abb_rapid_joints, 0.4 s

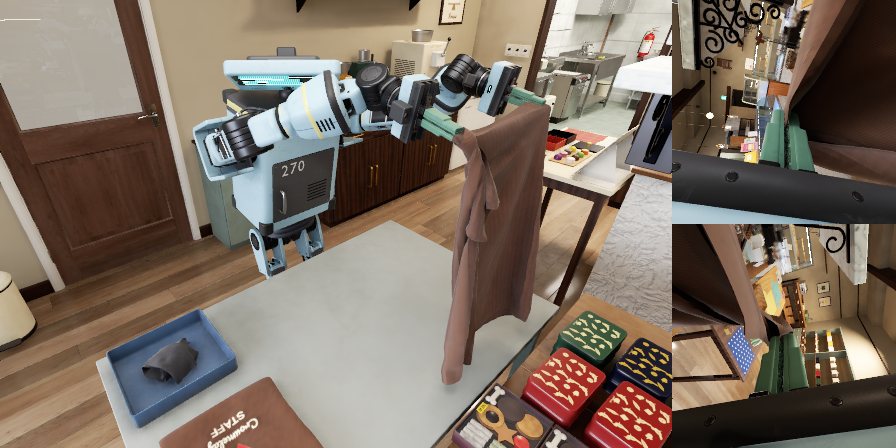R joints 120 16 -84 59 -140 60 147, 732 -156 1461, 98 -10 -19, 19 -1 98, 2. L joints 109 19 -63 63 32 -61 -47, 731 167 1459, 98 0 -18, -18 1 -98, 3. Torso joints 515. Base. Camera 1069 -711 1649, -65 56 -51, 65 76 0
T_ROB_R: MoveAbsJ [120.3,16.4,-84.3,58.6,-140.1,59.9,147.5], vmax, fine, tool0;
T_ROB_R: g_MoveTo 2.1;
T_ROB_L: MoveAbsJ [109.3,18.5,-62.7,62.6,32.1,-60.6,-46.9], vmax, fine, tool0;
T_ROB_L: g_MoveTo 2.6;
Set_torso [515.2];
Set_base [0.0,0.0,0.0];

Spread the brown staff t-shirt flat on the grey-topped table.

T_ROB_R: MoveAbsJ [120.3,16.5,-84.3,58.7,-140.3,59.9,147.6], vmax, fine, tool0;
T_ROB_R: g_MoveTo 0.0;
T_ROB_L: MoveAbsJ [109.3,18.6,-62.7,62.7,31.9,-60.6,-46.9], vmax, fine, tool0;
T_ROB_L: g_MoveTo 0.0;
Set_base [-0.1,0.0,0.0];
